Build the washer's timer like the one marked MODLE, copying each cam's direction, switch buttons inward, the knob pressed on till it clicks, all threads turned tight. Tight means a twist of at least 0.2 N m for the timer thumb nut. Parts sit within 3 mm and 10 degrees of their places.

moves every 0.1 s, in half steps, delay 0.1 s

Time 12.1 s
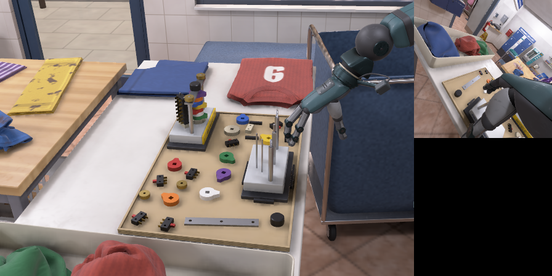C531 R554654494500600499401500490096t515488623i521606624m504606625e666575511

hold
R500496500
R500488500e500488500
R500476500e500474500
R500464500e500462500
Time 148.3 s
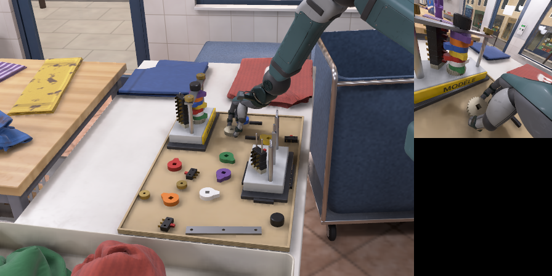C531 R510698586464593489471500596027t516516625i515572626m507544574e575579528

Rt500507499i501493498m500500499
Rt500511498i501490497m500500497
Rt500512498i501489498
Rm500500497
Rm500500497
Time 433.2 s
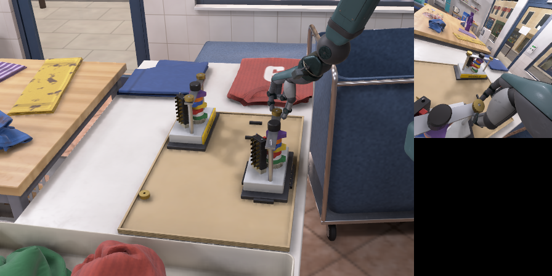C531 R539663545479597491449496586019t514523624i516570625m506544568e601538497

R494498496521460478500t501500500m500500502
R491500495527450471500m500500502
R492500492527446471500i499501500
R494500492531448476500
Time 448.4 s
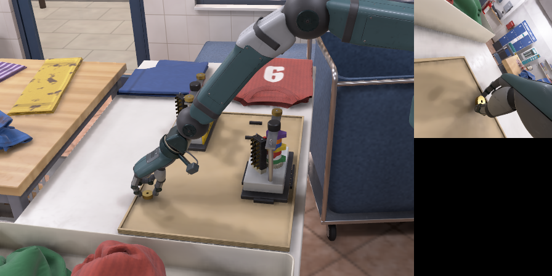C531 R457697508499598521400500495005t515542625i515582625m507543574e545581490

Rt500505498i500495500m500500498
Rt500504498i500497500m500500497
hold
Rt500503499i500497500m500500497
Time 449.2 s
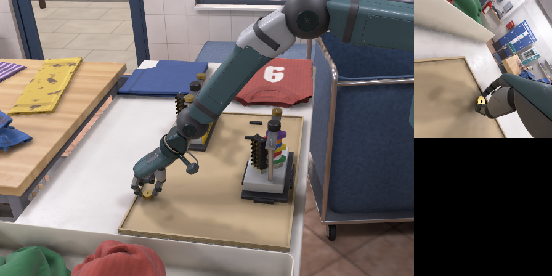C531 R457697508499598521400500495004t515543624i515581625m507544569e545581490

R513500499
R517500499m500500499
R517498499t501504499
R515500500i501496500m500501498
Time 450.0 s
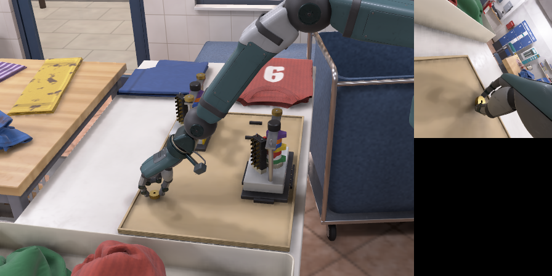C531 R461697508499598521400500495004t515543624i515581626m507544567e546578490

Rt501505498
hold
Rt501504499
Rt500501500i500498500
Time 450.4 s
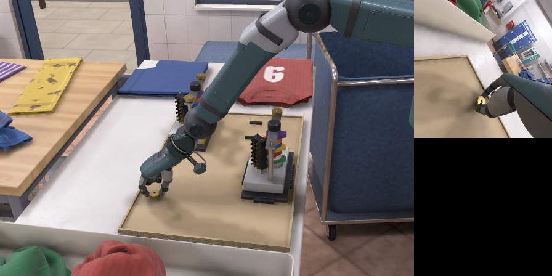C531 R461697508499598521400500495004t515544624i515581626m507544566e546578490

Rt500499500i500501500
Rt500497500i500503500
Rt500495500i500505500
hold
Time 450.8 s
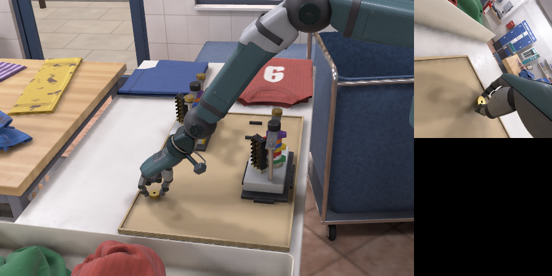C531 R461697508499598521400500495007t515542624i515583626m507544566e546578490

Rt500488500i500501500m500500503
Rt500483500i500496500m500499505
Ri500493500m500500506
Rt500490500i501491500m499499505
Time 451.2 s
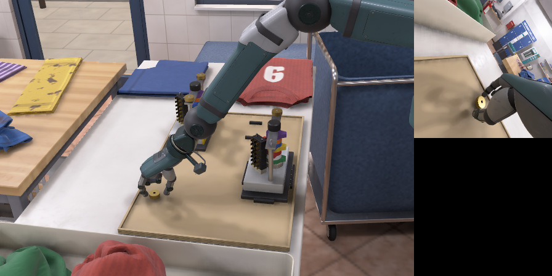C531 R461697508499598521400500495020t515528624i515583626m507544569e546578490

R497500499i501491500
R496500500
R494500500i500496500m500500501
R494500500
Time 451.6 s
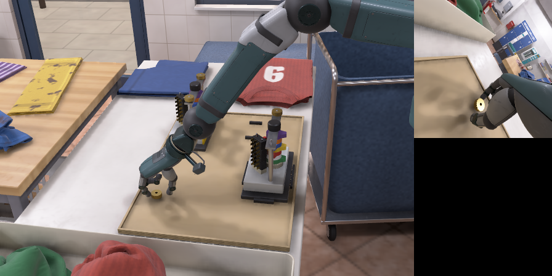C531 R460697508499598521400500495022t515522624i516574626m506543573e546578490

R496500500
R495500498
R493500499
R494500500
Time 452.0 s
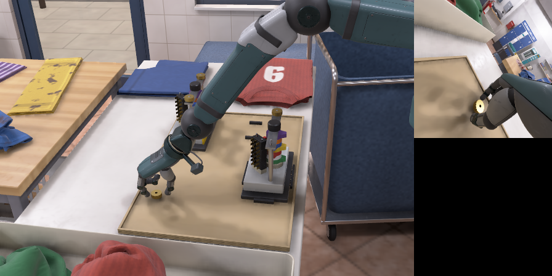C531 R459697508499598521400500495021t515522624i515573626m506543574e546579490

R494500500
hold
hold
hold
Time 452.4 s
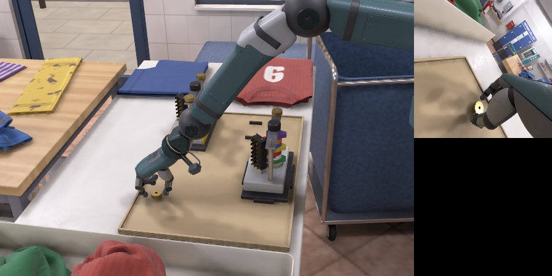C531 R458697508499598521400500495021t515522624i515573626m506543574e546580490

R500504504
R499508507500502500500
R498508505
R499504503
Ri500499500
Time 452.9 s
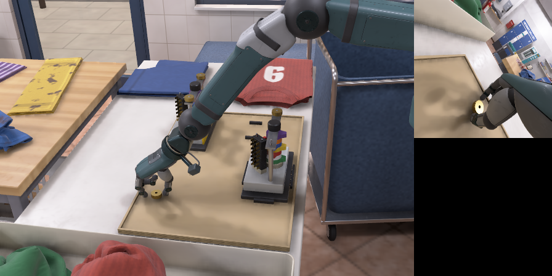C531 R457698509499598521400500495021t515522624i515573626m506543574e545582490

hold
hold
Ri499499499
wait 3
R503502501
R504504500t500499500
hold
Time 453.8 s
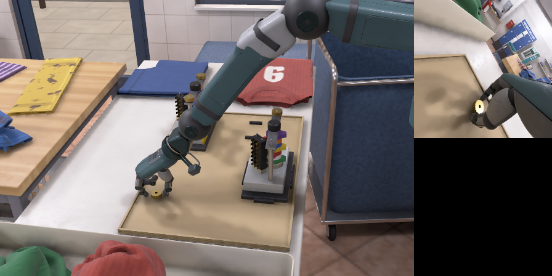C531 R458698509499598521400500495020t515523624i515572625m506543574e545582490

hold
Ri500501501
Rt499497501
Rt499503500i500496500
Rt500504500i500495500
R502504499t500505500i500494500
Rt500505500
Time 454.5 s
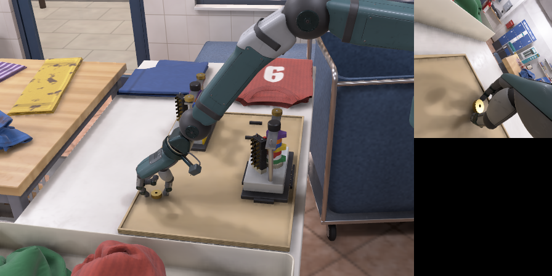C531 R458698509499598521400500495018t515524624i515571626m506543574e545581490

Rt500505500i500493500
Rt500505500i501492500
Rt500505500i501491500
Rt500505500i501490499
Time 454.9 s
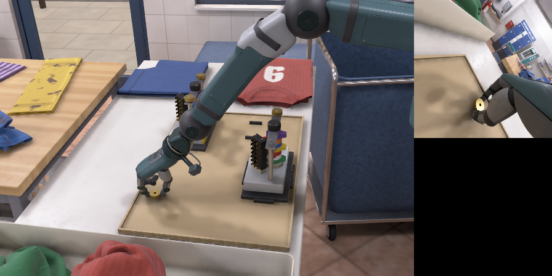C531 R458698509499598521400499495012t515529625i514568627m506543574e545581490

Rt500501499i501492498
Rt501505498i502489497m500500499
Rt501509497i502486496m500500497
Rt501512497i502486496
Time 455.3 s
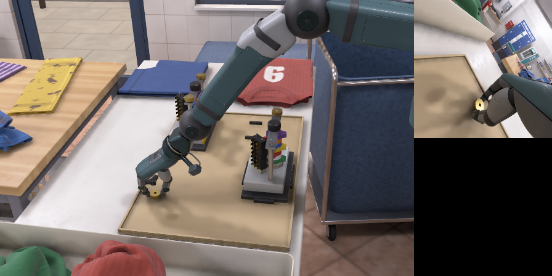C531 R458698509498598521400499495010t515529624i515565626m506543573e545581490

Ri502486496m500500497
Rm500500497
R504502500m500500497
R515490500m500500497
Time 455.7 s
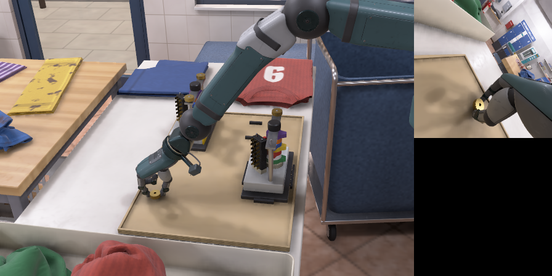C531 R458698509498598521400499495009t515530624i515565626m506544570e545581490

R530474500
R552452500500502500500t501509498i502488497m500500497
R576440500t501506499i501492498m500500497
R593434500500504500500t501507498i501491498
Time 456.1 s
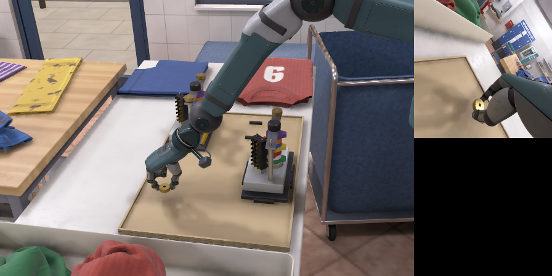C531 R466692509499598521400500496010t515529625i515564626m506544566e548573490

R602432500499504498500t501510497i501490497m500501498
R604432499499506498500t502511497i502489497m500501498
R607434500499506498500t502512497i502488497
R608436500499506498500
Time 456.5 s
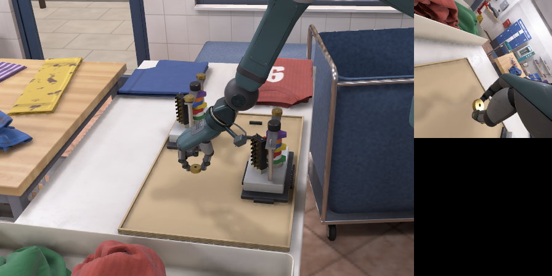C531 R487678509499598521400499500010t515529624i515564626m506545564e558552490

R609436502499506498500t501512497
R609436502499506498500
R609440502499508498500
R605446501499508498500
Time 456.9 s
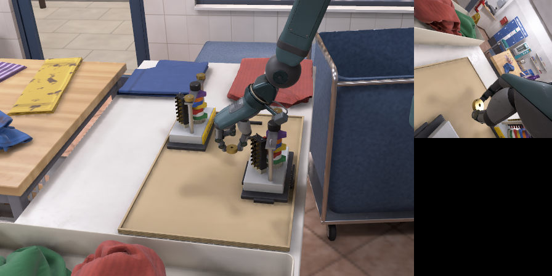C531 R510664508500598521400500504010t515529624i515564626m506545563e572535489

R595456503499508498500
R573474504
R549490503499504498500
R527500502
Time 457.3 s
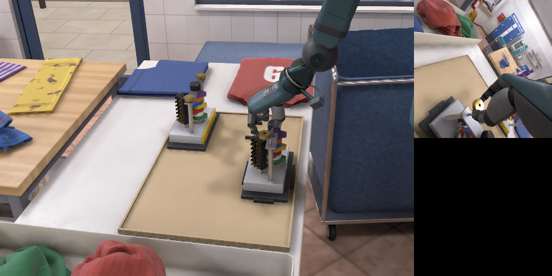C531 R528657508502598521400500509010t515529624i515564626m506545563e587524487

R512500502500502500500t501510497i501490497
R505500502t501507498i501493498
Rt501506499i501494499m500500501
Rm500500502
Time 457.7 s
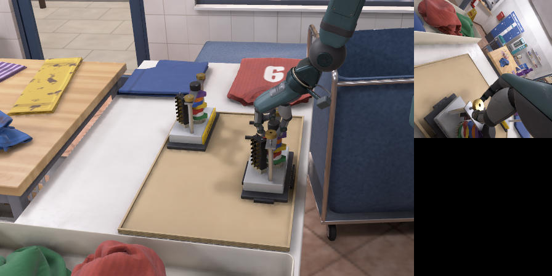C531 R530657508502598521401500510011t515528624i515564626m506545563e588523487

Rm500500503
hold
hold
R501506502498502501500
R500512504496506502500
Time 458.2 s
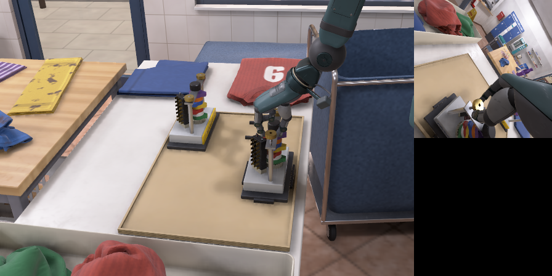C531 R530657508502598521401500510011t515529625i515565627m506544566e588523487

R500520504
R501524502
R500518500t501508498i500493498
Rt501507498
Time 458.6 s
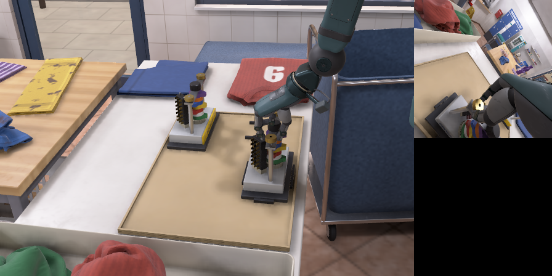C531 R530661509502598519401500513011t516528625i515564626m506545566e585525488

Rt501509498
Rt501510498i501493498
Rt501508498i501494498m500500499
Rt500503500i500498500m500500499
R501502502498502501500t500499500i500501500m500500501
